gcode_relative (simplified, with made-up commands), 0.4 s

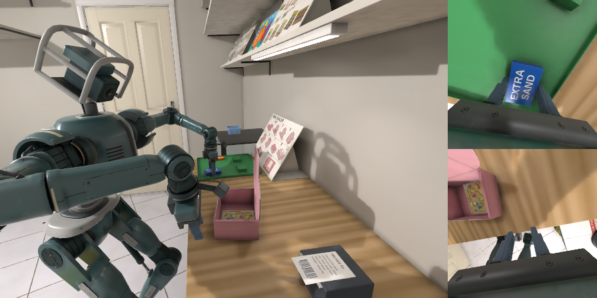R 445 -243 142, 8 29 -95, 19 -94 -27, 35. L 352 399 22, 0 0 -100, 40 -91 0, 54. Base. Camera 591 -708 500, -14 94 -30, 99 14 -5

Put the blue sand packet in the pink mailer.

T2 G91 G1 X1.4 Y-2.1 Z31.6 A0.0 B0.0 C-0.3 S49.5
